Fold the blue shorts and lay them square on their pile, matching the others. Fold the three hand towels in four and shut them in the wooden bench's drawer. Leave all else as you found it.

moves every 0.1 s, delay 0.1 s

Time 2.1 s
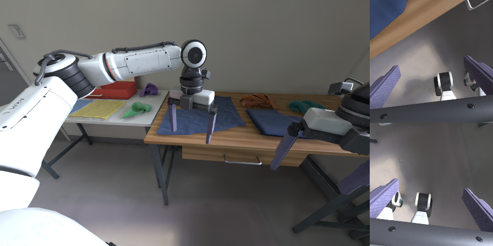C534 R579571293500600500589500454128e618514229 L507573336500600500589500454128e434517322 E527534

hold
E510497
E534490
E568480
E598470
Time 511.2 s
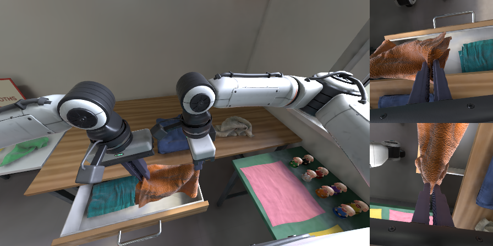C542 R513592300509600502479500598006e581532310 L472592291510599503403511479008e394538269 E488542

hold
hold
hold
hold
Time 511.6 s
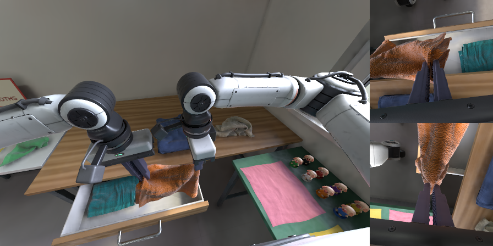C542 R513592300509600502479500598006e581532310 L472592291510599503403511479008e394538269 E488542

hold
hold
hold
hold
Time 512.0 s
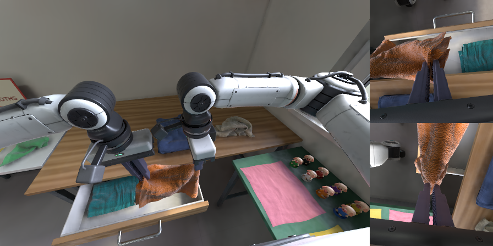C542 R513592300509600502479500598006e581532310 L472592291510599503403511479008e394538269 E488542

hold
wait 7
R500500499 L500500499
R500503493498500500500 L500503492498500500500
R500506485496500499500 L500506485496500499500
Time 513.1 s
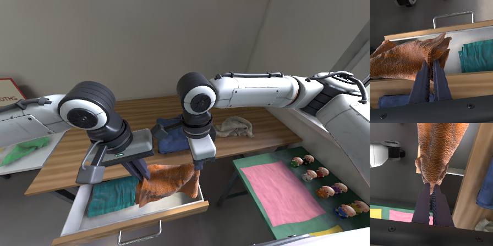C542 R513593299509600500479501598006e581533310 L472593290510599502403510479008e393538268 E488542

R500508476494499498500 L499508477494500498500
R500510471493499498500 L499510470492500498500
R501512469492500498500 L500512469491500499500
R502513470491500498500 L501513470491500499500
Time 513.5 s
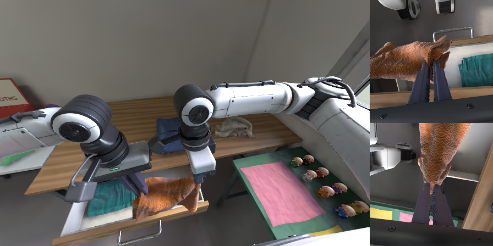C541 R513597287511599491479511597006e578537310 L472597278513599491403510478008e391542266 E488542

R503516472492500499500 L502516472492500498500
R504519474493500499500 L503519474493500498500
R505522477493500499500 L505522477493500499500
R504524481493500499500 L505524481493500499500
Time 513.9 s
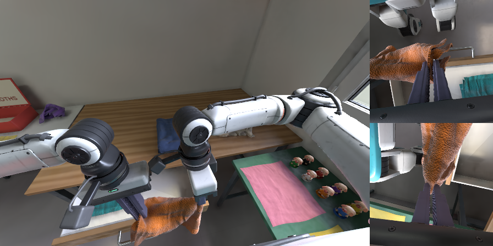C541 R514605276513597480479522595006e578544310 L473605267515597480403510477008e390548264 E488542

R503527489495500499500 L503527489495500499500
R501529497 L501529497
R499530504500500500500 L499529504501499500500e500511496
R498528511503500501500e500508498 L498528511503499500500e499508496
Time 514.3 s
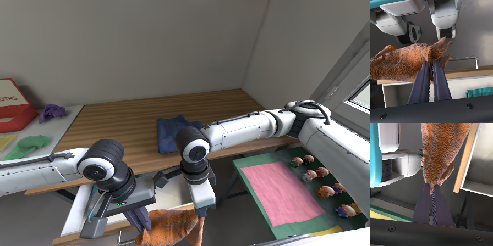C542 R515618273514596476480527594006e578551309 L473617265515596476403510477008e390555262 E488542

R496522519506500501500 L496522519506500501500
R494516527508500502500 L494516526508500502500
R493513530508500502500 L493514530508500502500
R494513530508500502500 L493514530508500502500
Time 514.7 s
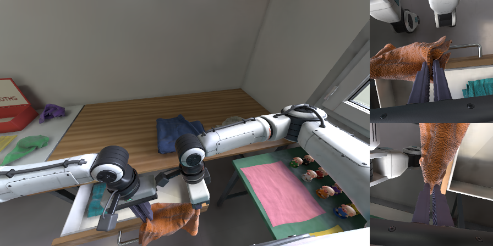C542 R512627285512598487479515597006e578552308 L471627276513598487403510478008e390557262 E488542

R493515529509500502500 L494514530509500502500
R493516529509500502500 L494515529510500502500
R494515529509500502500 L494516529510499502500
R494515528510500502500 L494515528509499502500
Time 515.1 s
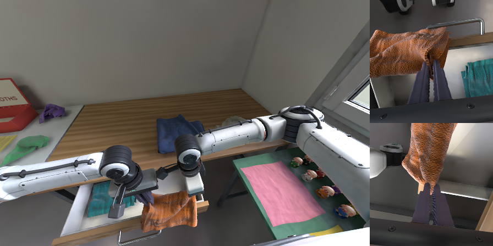C542 R510633296510600498479504598006e577554308 L469633288511599499403510479008e391558262 E488542

R495512523508500502500 L495511522507500501500
R497508515505500502500 L496508515505500501500
R499504508503500501500 L498504508503500501500
hold
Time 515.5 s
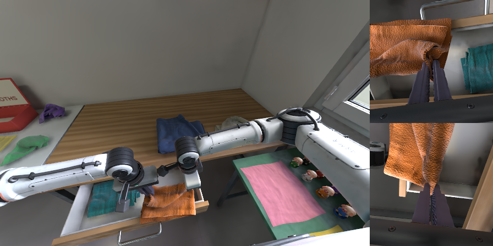C542 R509637304508600506479495598006e577555308 L467636295509599507403510480008e392559262 E488542

L500500500501500500500
hold
hold
hold
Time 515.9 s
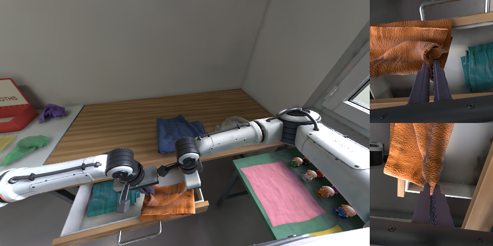C542 R509637304508599506479495598006e577555308 L467636295509599507403510480008e392559262 E488542

hold
R499502505503500501500 L499503505502500500500
R497505511505500501500 L497506511504500500500
R496509516506500501500 L496509516506500501500
R495511520507500502490 L495510520507500502500
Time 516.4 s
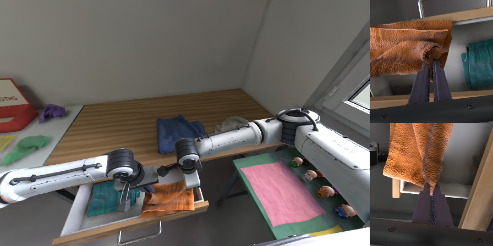C542 R508639308507599512479490597006e576555308 L466639299508599513402511481008e392560262 E488542

R495512522508500502500e497501500 L495511522508500501500
R495512522509500502500 L495512522508500501500
R494512521510500502500 L495512521509499502500
R495513521510500502500 L496512521509500502500
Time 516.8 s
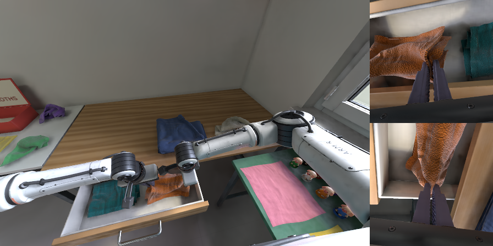C542 R505644317504597524480477595005e574557308 L464644308506597524402510481008e393563261 E488542

R496513521510500503500 L496513521510500502500
R496513520510500503500 L496514520510500502500
R496515517511500503500 L496516517510500502500
R496517516511500502500 L496517516511500502500
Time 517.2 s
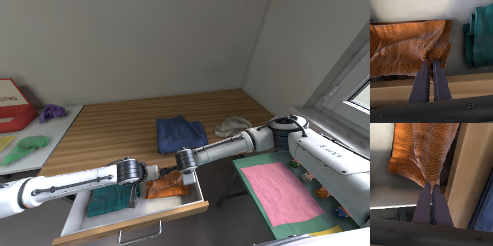C542 R503652327500592540481460590005e573561307 L462652318503592539402510483008e395567261 E488542

R497519514511500502500 L497519514511500502500
R497519513510500502500 L497519514511500502500
R497519512510500503500 L497519513510500502500
R498519511509500502500 L497519511509500502500
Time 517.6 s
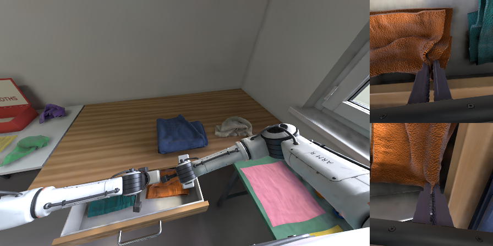C542 R502659332498586552482449584005e571568304 L461659323500586552402510485008e397573259 E488542

R499515509507500502500 L498515508507500502500
R499510506505500501500e495506498 L500510505505500501500
R499505503 L500504503
hold
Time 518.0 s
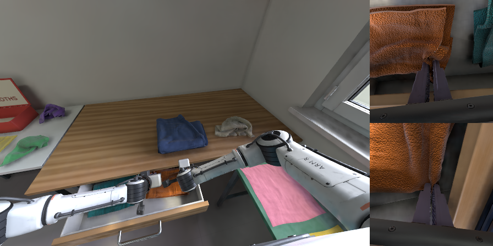C542 R502664334497581558483442580005e568571303 L460664326499581558401509485008e399577257 E488542

hold
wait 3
R500503501 L499503501
R500505502500500500510 L498505502500500500518
L497504500
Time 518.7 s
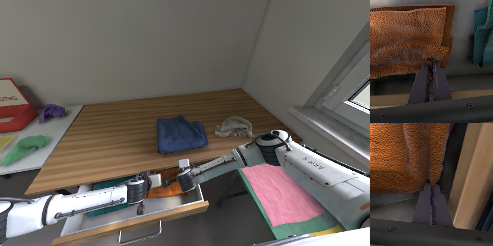C542 R502664335497582558483443580005e568572303 L460664326499581558402509485008e399577257 E488542

L494501499
L494500499
L496500499
L498500500
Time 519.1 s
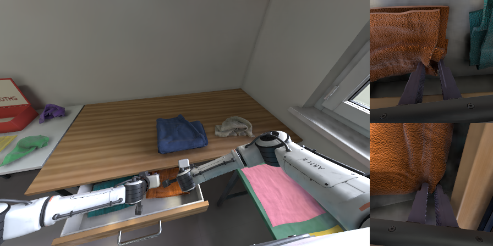C541 R502665335497582558483443580015e568572303 L458665326499581558402509485026e398577256 E488542

hold
L500500500
hold
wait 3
R500497498 L499496498
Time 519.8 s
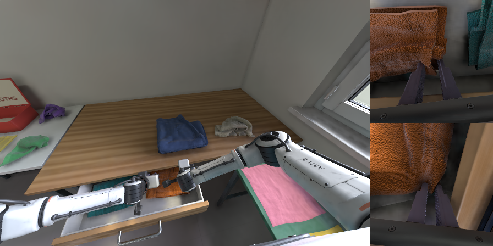C542 R502665335497581558483442580015e568572303 L458665326499581558401509485026e398577256 E488542

R501492496 L497492495
R502486493 L496486492
R503481490 L496482488
R505475485 L498475483e487487497
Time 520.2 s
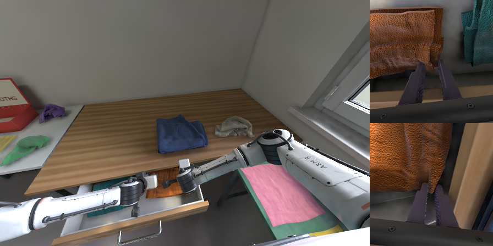C542 R502659332497582558483442580015e570569304 L456659322499581558401509485026e394574254 E488542

R507468480 L500468479
R512462478e514483505 L501462476
R515459480e516480505 L501459476
R518461484e518480504 L500460480
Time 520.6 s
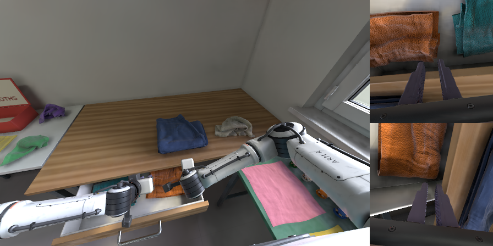C541 R507643323496581558483442580015e577563306 L456643312499581558401509486026e388568252 E488542

R518464489 L499464485
R516473493 L500473490
R511482497 L501482495
R506491499 L501491498
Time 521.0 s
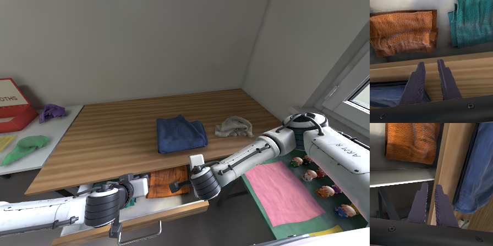C541 R514631319496582558483442580015e584556306 L456631307499581558401509486026e385563252 E488542

hold
hold
hold
R510497506500501501504
R521493512499502501512
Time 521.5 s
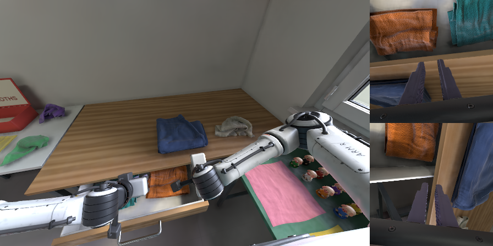C542 R516630320497581558484442580015e587555305 L457630307499581558401509485026e385563252 E488542

R532488518497503502500
R539486522497503502518
R542485523497504502500e547474478
R543485523497504502507
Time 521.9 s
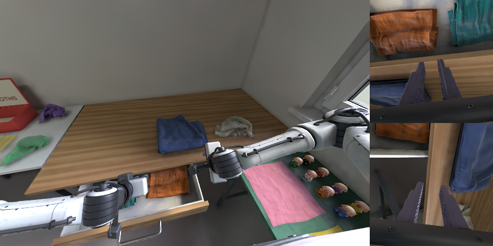C542 R532624329497584555490446583034e605546298 L456630307499581558401509485026e385563252 E488542

R542486524497504502500
R542488526497504501507
R542491528497505501500
R541493529497505501505
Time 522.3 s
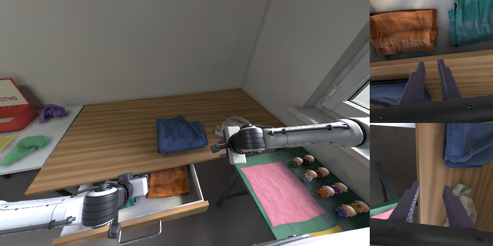C542 R550619340498586550496450586048e620539285 L456630307499581558401509485026e385563252 E488542

R540496531498505501500
R540497533498505500505
R539498534498504500500
R538498534498504500505e502494498
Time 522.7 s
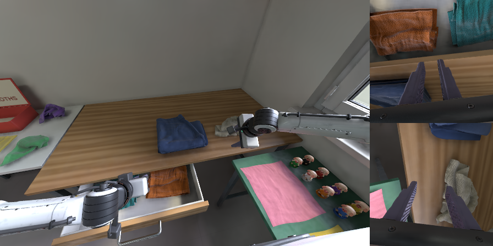C542 R567617354501588547503453588058e625538279 L456630307499581558401509485026e385563252 E488542

R538499535498505499500
R537499535498505499505
R536500535498505500500
R536499534498505500500
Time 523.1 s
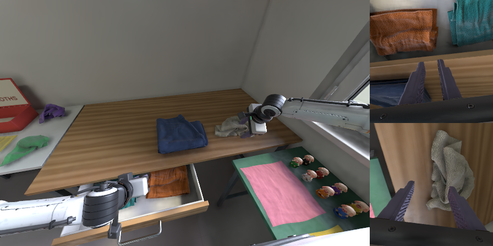C542 R584617369504590544509456589068e624537281 L456630307499581558401509485026e385563252 E488542

R528499527499503500500
R520499518500502500500
R510499509
R503499503500501499503
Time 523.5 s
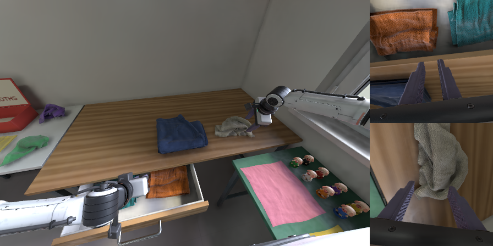C542 R593617378505591542512458590068e622537284 L456630307499581558401509485026e385563252 E488542

hold
hold
hold
hold
hold
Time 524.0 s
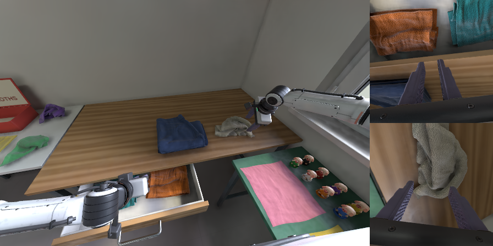C542 R593616378506591542512458590071e621537285 L456630307499581558401509485026e385563252 E488542

R504502500499497499496
R508504500498493497491
R511506500497489496500
R513506500496486495486
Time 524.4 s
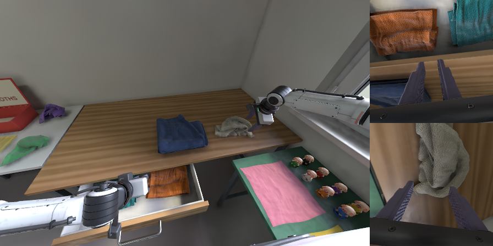C542 R596618378505592540502460592062e621537284 L456630307499581558401509485026e385563252 E488542

R515506500496485494500
R515507499496485494495
R515507499496485494500
R514507500496485494495e497498504
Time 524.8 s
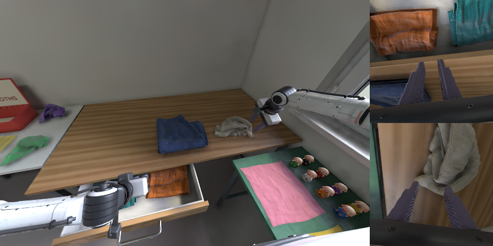C542 R602621378505593535478467592052e621538285 L456630307499581558401509485026e385563252 E488542

R513508500496485494500
R512507501496486494496
R511509500496486494500
R509510501496485494497
